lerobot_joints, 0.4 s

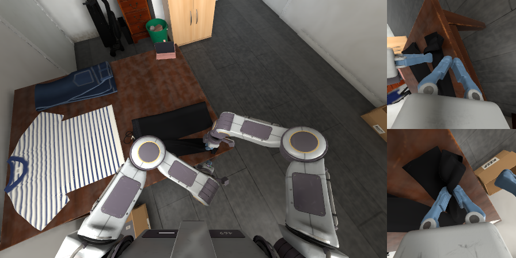R joints 97 17 60 87 54 -22 -106, 375 -76 671, -19 21 -96, -98 0 19, 3. L joints 90 -16 66 111 75 46 102, 283 -73 680, 55 -28 -79, -70 36 -62, 0. Torso joints 308. Base. Head 0 69. Camera 216 0 1325, 36 0 -93, 0 -100 0
{"right_j1.pos": 97.3, "right_j2.pos": 16.9, "right_j3.pos": 60.1, "right_j4.pos": 87.1, "right_j5.pos": 54.3, "right_j6.pos": -22.5, "right_j7.pos": -106.2, "right_grip.pos": 3, "left_j1.pos": 90.4, "left_j2.pos": -16.2, "left_j3.pos": 66.0, "left_j4.pos": 111.1, "left_j5.pos": 75.1, "left_j6.pos": 45.6, "left_j7.pos": 102.3, "left_grip.pos": 0, "t1.pos": 308.2, "forward.pos": 0.0, "left.pos": 0.0, "turn_left.pos": 0.0, "pan.pos": 0.0, "tilt.pos": 68.8}

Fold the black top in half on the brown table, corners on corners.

{"right_j1.pos": 89.7, "right_j2.pos": -4.2, "right_j3.pos": 41.4, "right_j4.pos": 44.1, "right_j5.pos": 53.8, "right_j6.pos": -59.5, "right_j7.pos": -118.8, "right_grip.pos": 6, "left_j1.pos": 90.3, "left_j2.pos": -16.2, "left_j3.pos": 66.0, "left_j4.pos": 111.1, "left_j5.pos": 75.1, "left_j6.pos": 45.6, "left_j7.pos": 102.3, "left_grip.pos": 0, "t1.pos": 308.2, "forward.pos": 0.1, "left.pos": -0.1, "turn_left.pos": 0.0, "pan.pos": 0.1, "tilt.pos": 68.8}
